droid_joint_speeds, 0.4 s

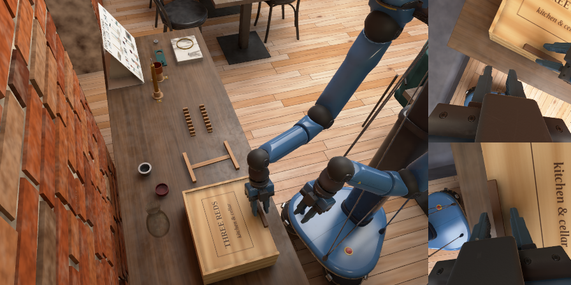R joints -7 25 73 21 -89 -66, 610 -68 126, 11 37 -92, 96 -27 1, 35. L joints -23 15 110 -9 -103 19, 548 57 241, 40 0 -92, 0 -100 0, 25. Torso joints 791. Base. Camera 1047 325 1264, -32 -52 -79, -85 52 0

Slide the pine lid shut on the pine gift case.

[0.03, -0.02, 0.19, 0.01, -0.17, 0.03, 0.63, 0.00, 0.00, 0.00, 0.00, 0.00, 0.00, 0.73, 0.000, 0.000, 0.000, 0.000]
